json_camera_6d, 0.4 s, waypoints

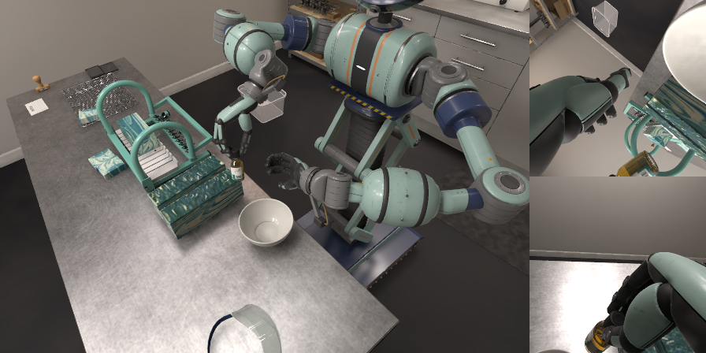R -74 -62 786, 4 94 34, -98 11 -19, 15, tips 15 29 124, 21 59 126, 4 60 126, -12 53 122. L -7 -6 816, -97 -5 24, -24 38 -89, 0, tips 64 -96 80, 23 -80 105, 5 -84 111, -13 -78 106. Camera 775, -7 -68 -73
{"right": {"position": [-0.074, -0.062, 0.786], "rotation": [0.218, 0.323, -0.921, -0.975, 0.110, -0.192], "gripper": 0.015, "thumb": [0.015, 0.029, 0.124], "index": [0.021, 0.059, 0.126], "middle": [0.004, 0.060, 0.126], "ring": [-0.012, 0.053, 0.122]}, "left": {"position": [-0.007, -0.006, 0.816], "rotation": [0.050, 0.922, 0.384, -0.244, 0.384, -0.890], "gripper": 0.000, "thumb": [0.064, -0.096, 0.080], "index": [0.023, -0.080, 0.105], "middle": [0.005, -0.084, 0.111], "ring": [-0.013, -0.078, 0.106]}}

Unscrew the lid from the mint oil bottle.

{"right": {"position": [-0.061, -0.086, 0.809], "rotation": [0.025, 0.259, -0.965, -0.999, -0.022, -0.032], "gripper": 0.000, "thumb": [0.018, 0.049, 0.118], "index": [0.021, 0.047, 0.121], "middle": [0.005, 0.052, 0.123], "ring": [-0.012, 0.054, 0.122]}, "left": {"position": [-0.050, -0.031, 0.849], "rotation": [0.019, 0.921, 0.389, -0.313, 0.375, -0.873], "gripper": 0.000, "thumb": [0.064, -0.096, 0.080], "index": [0.023, -0.080, 0.105], "middle": [0.004, -0.084, 0.111], "ring": [-0.013, -0.079, 0.106]}}
